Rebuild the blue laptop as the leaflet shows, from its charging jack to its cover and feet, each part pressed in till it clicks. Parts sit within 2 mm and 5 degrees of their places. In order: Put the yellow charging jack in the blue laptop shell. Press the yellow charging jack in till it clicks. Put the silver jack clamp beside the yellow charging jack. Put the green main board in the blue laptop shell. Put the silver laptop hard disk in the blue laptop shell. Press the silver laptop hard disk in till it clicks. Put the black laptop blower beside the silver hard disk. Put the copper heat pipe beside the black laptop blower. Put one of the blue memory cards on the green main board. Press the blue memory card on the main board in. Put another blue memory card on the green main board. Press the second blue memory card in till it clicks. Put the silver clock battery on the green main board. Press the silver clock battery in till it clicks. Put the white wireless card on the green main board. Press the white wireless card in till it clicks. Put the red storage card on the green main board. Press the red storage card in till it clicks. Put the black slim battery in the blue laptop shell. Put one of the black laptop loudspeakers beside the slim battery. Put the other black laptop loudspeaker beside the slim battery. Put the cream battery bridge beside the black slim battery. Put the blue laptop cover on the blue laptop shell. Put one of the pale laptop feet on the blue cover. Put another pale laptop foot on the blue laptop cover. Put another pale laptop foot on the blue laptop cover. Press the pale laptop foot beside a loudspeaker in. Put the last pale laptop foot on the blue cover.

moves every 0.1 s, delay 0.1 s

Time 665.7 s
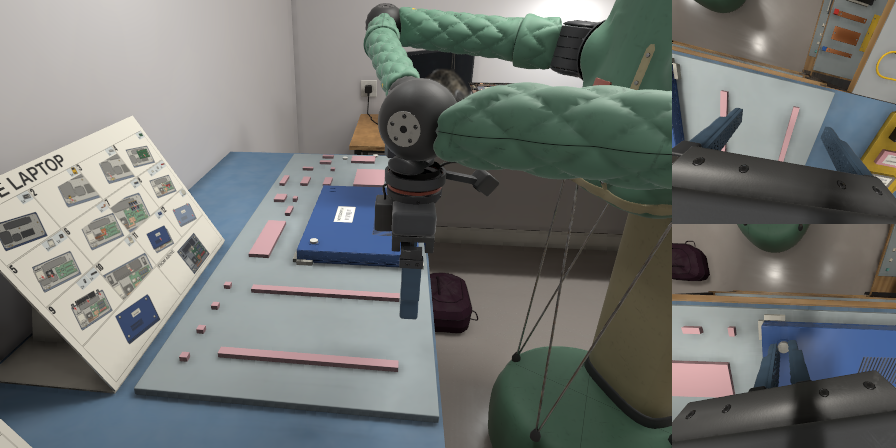C526 R541609511500600500513500401014e542523633 L524589379500600501486501401110e639529324

hold
R501493502
R501484502
R500479506500503500500
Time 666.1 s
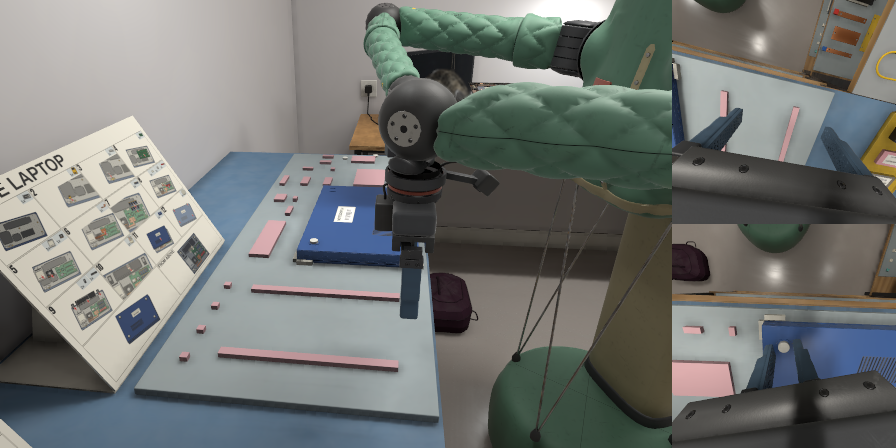C526 R541608511500600501513500401026e543523633 L524589379500600501486501401110e639529324

R500481514500508500500
R499486526500514500500
R498493538500521501500e521498534
R497498547500527500500e526502538
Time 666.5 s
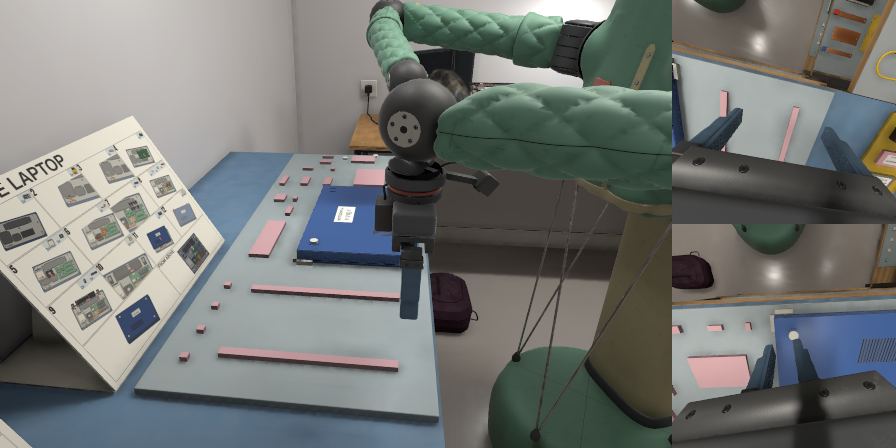C526 R541600517500600501501501400026e547520640 L524589379500600501486501401110e639529324

R497499551500529500500e530506540
R497499552500530500500e533507540
R497499551500530500500e535508539
R496499551500530500500e536507536
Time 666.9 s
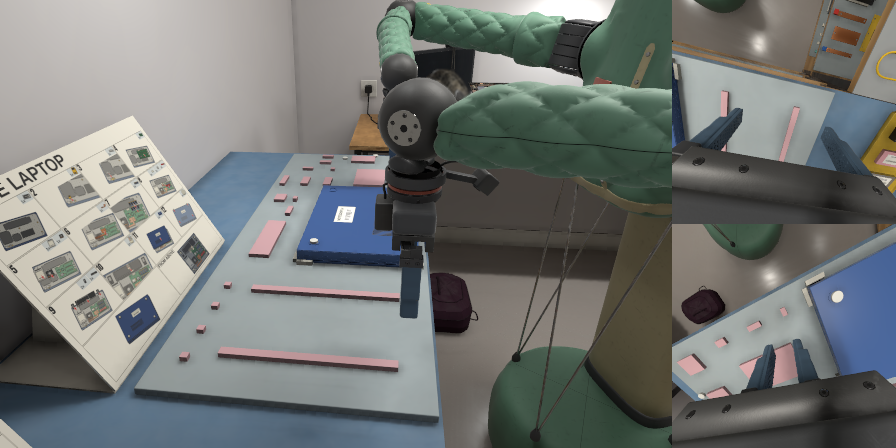C526 R539600538500600500459500409026e561521660 L525589380500600500486500401110e639529324

R497500552500530500500
R497499552500530500500
R497499553501530500500
R496499552501530500500
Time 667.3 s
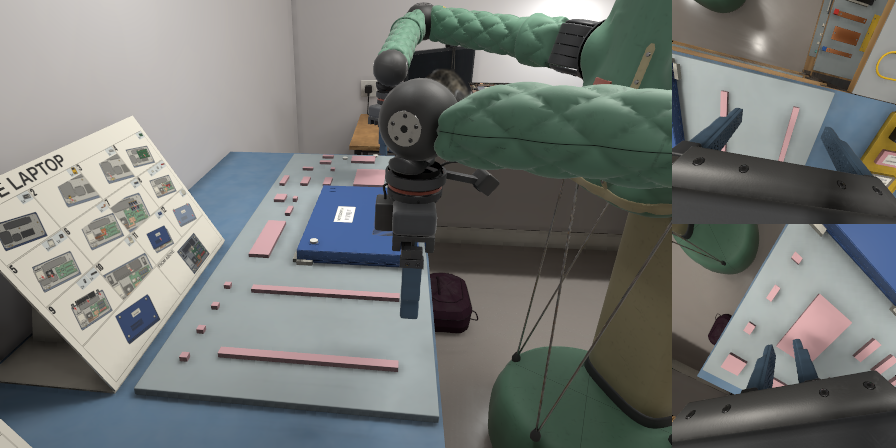C526 R536600561500600499422500437026e580525678 L525589380500600501486501401110e639529324

R496499551500530500500e539507525
R497499550500529500500
R497499550501529500500
R498502544501525500500
